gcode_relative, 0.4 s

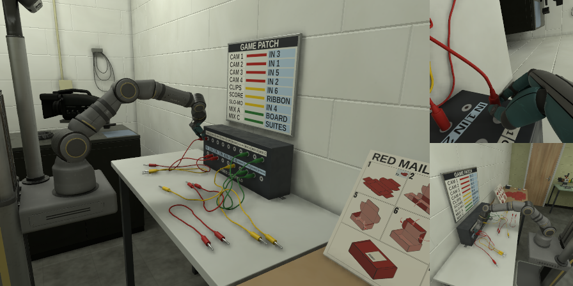R 640 132 152, 53 -7 -85, -9 99 -14, 0, tips 18 35 102, 13 55 106, 6 38 53. Base. Camera -21 -1065 459, 50 83 -24, 86 -51 1

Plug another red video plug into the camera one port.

G91 G1 X4.1 Y-0.1 Z-0.1
M100 (thumb) 0.2 -1.0 3.6
M100 (index) 0.4 -0.7 -1.1
